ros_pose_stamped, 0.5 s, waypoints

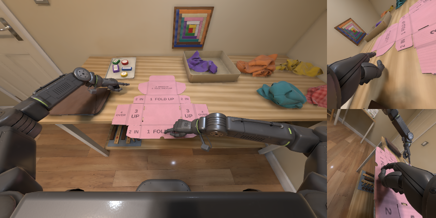R 354 -61 799, 7 19 -98, 33 92 20, 0, tips 28 66 79, 24 93 102, 4 34 54, -8 32 49, -19 31 46. L 625 281 826, 10 -14 -99, -59 79 -17, 0, tips 27 -66 79, 22 -118 84, 5 -34 54, -8 -32 50, -19 -32 46. Base. Head 0 52. Camera 129 0 1293, 61 0 -79, 0 -100 0
right_pose: {position: {x: 0.3543, y: -0.0606, z: 0.7993}, orientation: {x: 0.169, y: 0.980, z: 0.101, w: 0.018}}
right_gripper: {position: 0.0000}
right_thumb: {thumb_x: 0.0277, thumb_y: 0.0656, thumb_z: 0.0791}
right_index: {index_x: 0.0245, index_y: 0.0925, index_z: 0.1018}
right_middle: {middle_x: 0.0042, middle_y: 0.0342, middle_z: 0.0540}
right_ring: {ring_x: -0.0084, ring_y: 0.0315, ring_z: 0.0494}
right_little: {little_x: -0.0186, little_y: 0.0311, little_z: 0.0460}
left_pose: {position: {x: 0.6248, y: 0.2811, z: 0.8258}, orientation: {x: -0.313, y: 0.946, z: -0.081, w: 0.026}}
left_gripper: {position: 0.0000}
left_thumb: {thumb_x: 0.0272, thumb_y: -0.0657, thumb_z: 0.0791}
left_index: {index_x: 0.0219, index_y: -0.1184, index_z: 0.0842}
left_middle: {middle_x: 0.0046, middle_y: -0.0340, middle_z: 0.0540}
left_ring: {ring_x: -0.0082, ring_y: -0.0320, ring_z: 0.0496}
left_little: {little_x: -0.0186, little_y: -0.0317, little_z: 0.0457}
base: {forward: 0.0000, left: 0.0000, turn_left: 0.000}
head: {pan: 0.000, tilt: 0.907}

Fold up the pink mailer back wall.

right_pose: {position: {x: 0.3570, y: -0.0608, z: 0.7717}, orientation: {x: 0.169, y: 0.980, z: 0.100, w: 0.019}}
right_thumb: {thumb_x: 0.0275, thumb_y: 0.0659, thumb_z: 0.0789}
right_middle: {middle_x: 0.0043, middle_y: 0.0333, middle_z: 0.0545}
right_ring: {ring_x: -0.0084, ring_y: 0.0316, ring_z: 0.0494}
right_little: {little_x: -0.0185, little_y: 0.0312, little_z: 0.0459}
left_pose: {position: {x: 0.6324, y: 0.2718, z: 0.8124}, orientation: {x: -0.290, y: 0.951, z: -0.098, w: 0.029}}
left_thumb: {thumb_x: 0.0270, thumb_y: -0.0660, thumb_z: 0.0790}
left_index: {index_x: 0.0231, index_y: -0.1223, index_z: 0.0795}
left_ring: {ring_x: -0.0081, ring_y: -0.0312, ring_z: 0.0502}
left_little: {little_x: -0.0185, little_y: -0.0317, little_z: 0.0456}
base: {forward: -0.0001, left: 0.0000, turn_left: 0.000}
